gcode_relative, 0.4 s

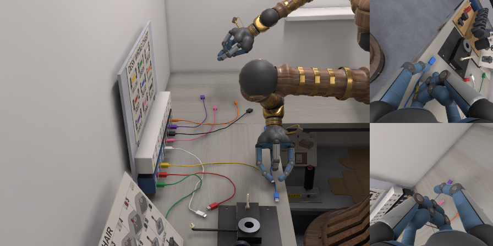R 702 -467 244, 78 5 -63, -63 -3 -78, 0, tips 0 26 137, 22 0 179, 0 -26 94, -23 1 179. L 448 210 53, -5 73 -68, -6 68 73, 0, tips 0 -26 137, 17 0 179, 0 26 94, -18 0 179. Base. Camera 508 1443 962, 17 -85 -49, -98 -17 -6

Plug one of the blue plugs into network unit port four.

T1 G91 G1 X0.0 Y0.3 Z0.2
T2 G91 G1 X-1.1 Y4.1 Z-4.4
